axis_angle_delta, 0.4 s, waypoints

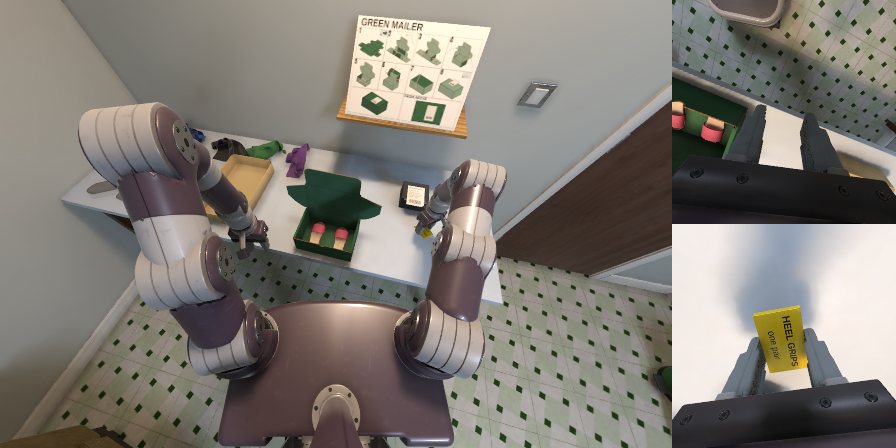R 507 -367 843, 1 0 -100, -43 90 0, 44. L 346 250 994, 1 -1 -100, 1 100 -1, 40. Base. Head 0 57. Camera 14 -1 1645, 54 0 -84, 0 -100 0

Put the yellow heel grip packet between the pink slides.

right position: -1.2 5.2 7.3; rotation: -0.03 0.05 -1.00 3.5; gripper: 4.2
left position: 0.0 0.0 0.0; rotation: -0.95 -0.32 0.02 0.1
base: 0.0 0.0 0.0
head: 0.1 0.0
